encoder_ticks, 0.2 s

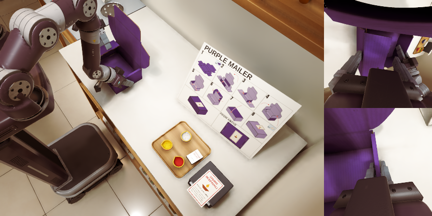R joints -19 65 18 114 20 -53 -1, 441 -124 32, 60 -9 -80, 0 -99 11, 19. L joints 2 37 47 75 61 39 -57, 451 82 107, 1 -54 -84, -1 -84 54, 93. Torso joints 804. Base. Camera 167 -734 917, 30 39 -87, 78 -62 -1
1833,2790,2248,3346,2280,1448,2038,19,2071,2473,2580,2900,2737,2486,1403,93,804,0,0,2048

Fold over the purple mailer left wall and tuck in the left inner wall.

1830,2802,2252,3337,2286,1430,2036,19,2083,2485,2579,2891,2735,2496,1395,77,804,0,0,2048
